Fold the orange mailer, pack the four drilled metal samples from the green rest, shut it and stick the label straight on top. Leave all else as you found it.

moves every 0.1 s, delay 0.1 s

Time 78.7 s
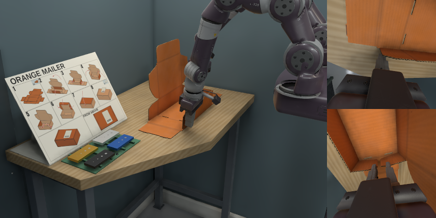C523 R541630622494600504413493549026e591525602 L528640544496598522550483585000e553519520

L476500520
L475500523
L480499528
L488497533
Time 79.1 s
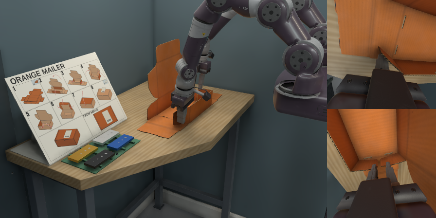C523 R541630622494600504413493549026e591524602 L519640553497598521550483585000e548521526

L498496535
L508496535
L517496531
L523497526
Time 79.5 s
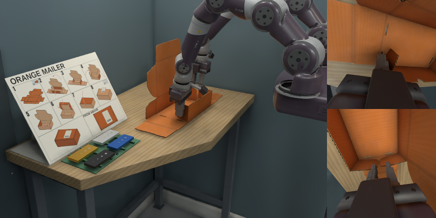C523 R541630622494600504413493549027e591524602 L520639567496598521550483585000e549522534

L527498519
L527499514
L518500508
hold
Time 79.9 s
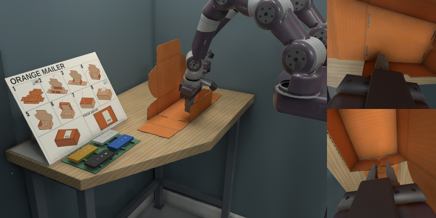C523 R541630623494600503413493548027e591524602 L529638574496598521550483585000e555520540

hold
hold
L480497504505501500500
L459495506509502500500
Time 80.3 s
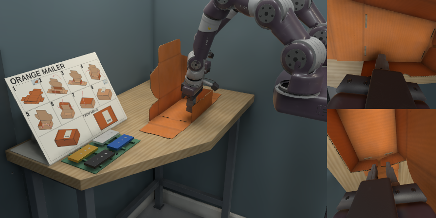C523 R541630623494600503413493548027e591524602 L531639574496598522550483585000e556520541

L451494496511503500500
L454495482511502501500
L460497470511502501500
L465498463510502501500
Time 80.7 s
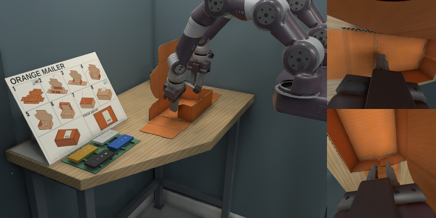C523 R541630623494600503413493548026e591524602 L513637573497594535552472580000e548525532

L464500464510502501500
L461502470510502501500
L456504482510502501500
L454504495510501501500
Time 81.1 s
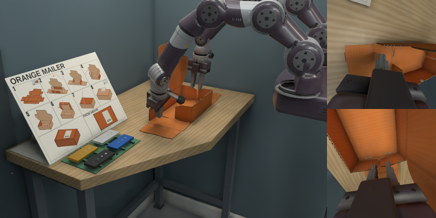C523 R541630623494600504413493548027e591524602 L498637559498587549555460573000e539531517

L457504509510501501500
L466504520509501501500
L486503530506501501500
L506502532503500501500
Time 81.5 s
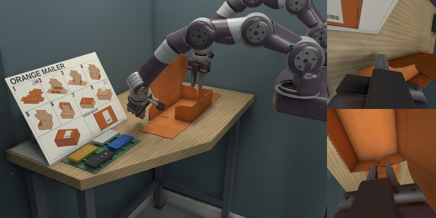C523 R541630623494600504413493548026e591524602 L479639562499579562557450565000e531547513

L523501517
L533500498
L536499490
L535500492
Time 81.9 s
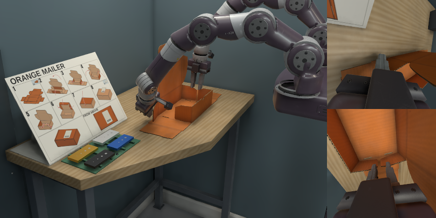C523 R541630623494600504413493549026e591524602 L489639566498578563558450564000e534544517

L534500501497499501500
L533499510492497502500
L530498521488496503500
L525498528486495503500
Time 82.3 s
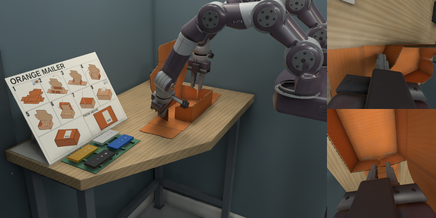C523 R541630623494600504413493549026e591524602 L503639568494582557557456570000e541535519

L517498532485495503500
L510497534485495503500
L502498533487495504500
L496499531489496505500
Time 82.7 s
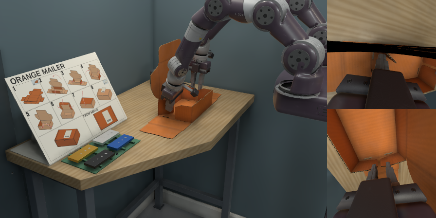C523 R541630623494600504413493549026e591524602 L509639580486592537553475581000e548528534

L496499521494498504500
hold
hold
hold
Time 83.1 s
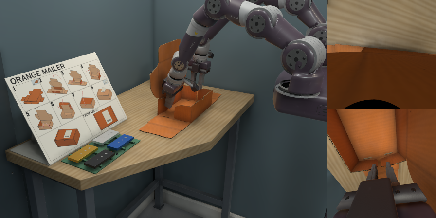C523 R541630623493600504413493549027e591524602 L508639587481594530551484584000e550528543

hold
L511492490498500499500
L522482480495499497500
L521471475494499496500
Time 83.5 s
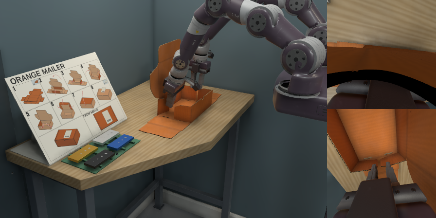C523 R541630623494600503413493549026e591524602 L510636584482594528551485585000e550526543

L510467473494500496500
L498473467493500496500
L489484461493499495500
L483494456493499495500
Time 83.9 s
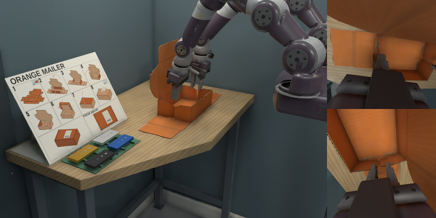C523 R541630623493600503413493549027e591525602 L513625572487597520550489586000e554513536

L479500454493500496500
L478507454493500496500
L478513455493499496500
L477516456492499496500
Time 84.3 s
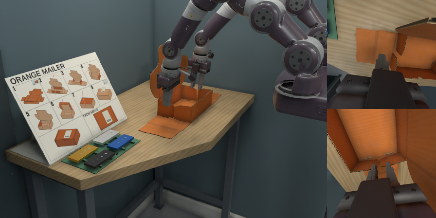C523 R541630623494600504413493549027e591524602 L505625554493599512549493587000e548513528

L477517457492500496500
L479518459493500496500
L482521464494499497500
L488530476
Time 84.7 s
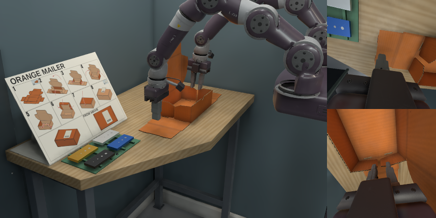C523 R541630623494600504413493549027e591524602 L496633537499600503548498588000e540521521

L494536488498500500500
L499526495
hold
L500501500
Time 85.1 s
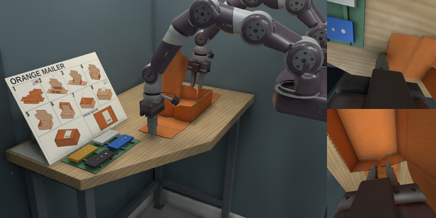C523 R541630623494600504413493549027e591524602 L493644532500600500548500588000e534531519

hold
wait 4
L500500501
hold
hold
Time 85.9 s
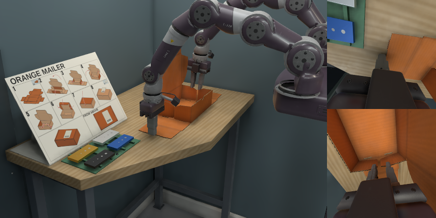C523 R541630623494600504413493549027e591524602 L493644532500600500548500588000e534532519

hold
L500503500
L500507500
L499509500
L499508500
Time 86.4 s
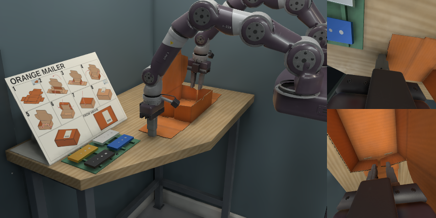C523 R541630623494600504413493549027e591524602 L493646532500600500548500588000e534533519

hold
hold
L500504502
L502503504
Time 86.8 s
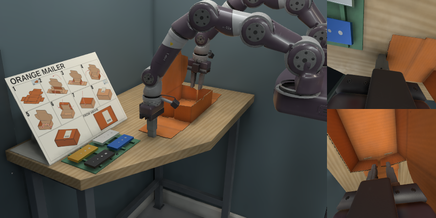C523 R541630623493600504413492549027e591525602 L493646532500600500548500588000e533534519

L503502506
L503501507
hold
L502501503
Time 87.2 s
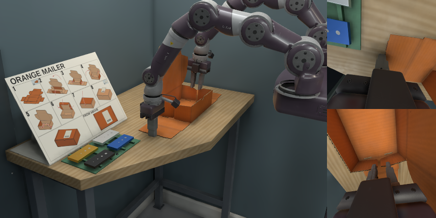C523 R541630623494600504413493549027e591525602 L493646533500600500548500588000e534534520

hold
hold
L502496503497500501500
L503490504493500503500
L503484506490500506500
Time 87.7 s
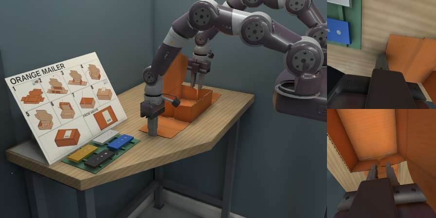C523 R541630623494600504413493549027e591524602 L493646533498600496548504588000e534533521

L504481507488500507500
L505480510487500508500
L506480511486500508500
L507481513486500508500
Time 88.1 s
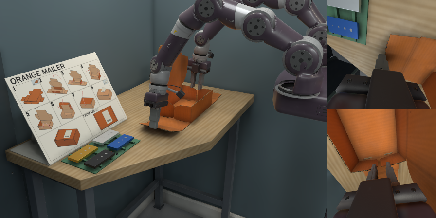C523 R541630623494600504413493549027e591524602 L494638535488597477546526585000e539528528

L508482515487500507500
L509483517492500505500
L508486514499500501500
L500493500508501496500
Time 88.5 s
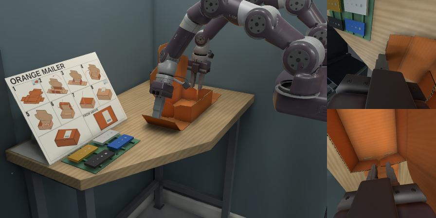C523 R541630623494600504413493549027e591524602 L497630540480590462543543579000e545526536

L491501483515501492500
L488512477518500490500
L490523480518500490500
L495531490518500490500
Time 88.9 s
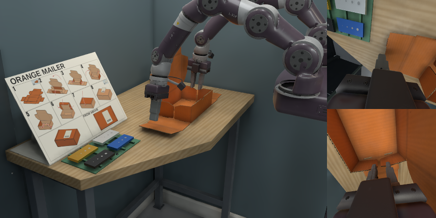C523 R541630623494600504413493549027e591524602 L494633534490598481547522586000e542523528

L498531498517500492500
L501520501511500495500
hold
hold
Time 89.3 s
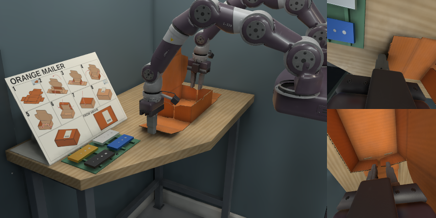C523 R541630623494600504413493549027e592524602 L493643533500600500548501588000e535531520

hold
hold
hold
L501506501
L502511502
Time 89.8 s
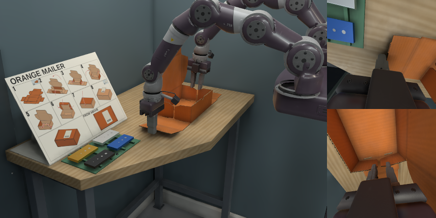C523 R541630623494600504413493549027e591524602 L493643533500600500548500588000e535531519

L503508504
L502501505
L502492505
L503484505
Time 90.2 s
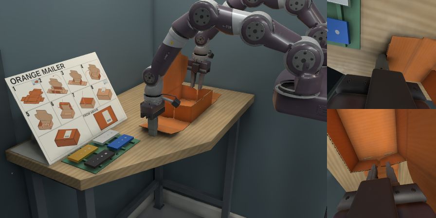C523 R541630623494600504413493549027e591524602 L494646534500600500548500588000e534533520

L504479507
L505477509
L507478512
L509482516
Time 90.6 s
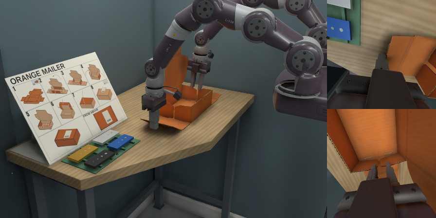C523 R541630623494600504413493549027e591524602 L495640536499600500548501588000e537527521

L511489519
L511494520
L511491520
L511486519
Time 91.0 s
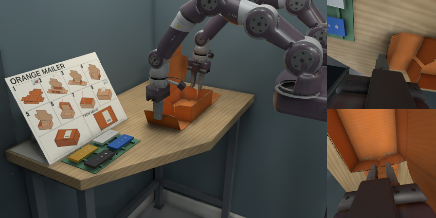C523 R541630623494600504413493549027e591524602 L498633542499600500548501588000e541523525

L510483518
L510482518
L512479521
L514477525501500500518
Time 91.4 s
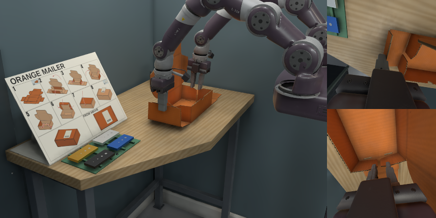C523 R541630623494600504413493549027e591524602 L502627550500600499548501588000e545518528

L516481529
L516489530501500499525
L516499530
L514508527500500500525
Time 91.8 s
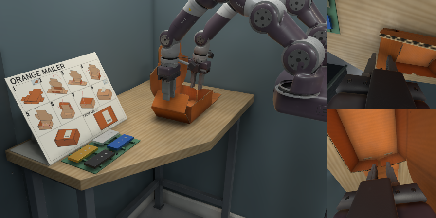C523 R541630623494600504413493549027e591524602 L509619562500600500548500588041e551514533

L509516517
L503520507501501501518
L501524504503501505500
L501526506506500510496
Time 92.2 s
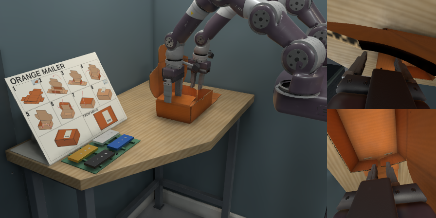C523 R541630623493600503413493548027e591524602 L513624569499600500548500588084e552518538

L501526507508500514500
L500522505508500516484
R504507499 L498516503507500514500
R504506498 L499514502506500510500
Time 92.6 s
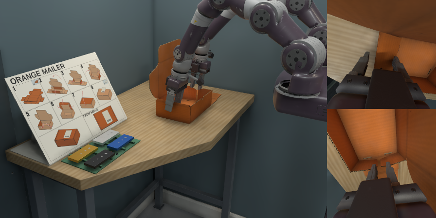C523 R541630623493600504413492548027e591524602 L513634572484598508548500588068e553520541

R504504498 L498510503505501509500
R504502498 L500509501505501509482
R504500498 L500508499505500510500
R503497498 L499508497506499510489
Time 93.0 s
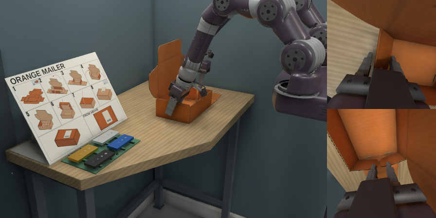C523 R541629623494600503413493548029e592524602 L512640573468593517548500588046e558526539

R502497498 L499507497504500508500e518523484
L499506496
L499505497
hold
